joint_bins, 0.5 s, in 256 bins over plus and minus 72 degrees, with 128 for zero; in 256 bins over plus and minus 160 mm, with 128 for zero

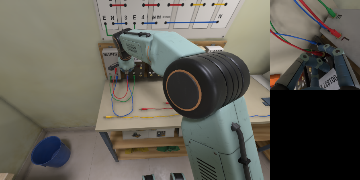R joints -24 26 66 -17 55 30, 628 225 133, 40 1 -91, 91 0 40, 29, tips 0 28 102, 17 9 146, -17 9 146. Torso joints 106. Base. Camera 75 205 535, 70 -4 -72, -6 -100 0

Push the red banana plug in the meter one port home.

127 123 135 127 126 130 51 128 128 128 127 129 128 128 128 128 128 128 128 128
